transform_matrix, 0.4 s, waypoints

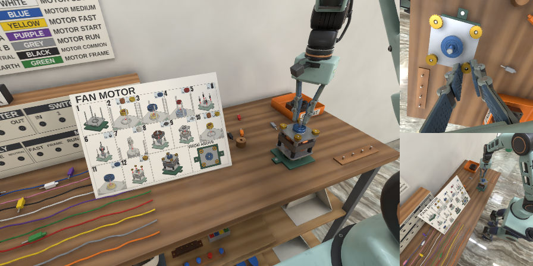R 440 -224 133, 0 0 -100, 87 50 0, 17. Base. Camera 16 244 489, 77 -24 -59, -33 -94 -6
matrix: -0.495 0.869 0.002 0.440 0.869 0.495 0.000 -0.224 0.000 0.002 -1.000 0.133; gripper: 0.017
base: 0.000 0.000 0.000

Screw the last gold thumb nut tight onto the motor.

matrix: 0.446 0.895 0.003 0.439 0.895 -0.446 -0.001 -0.224 0.000 0.003 -1.000 0.133; gripper: 0.009
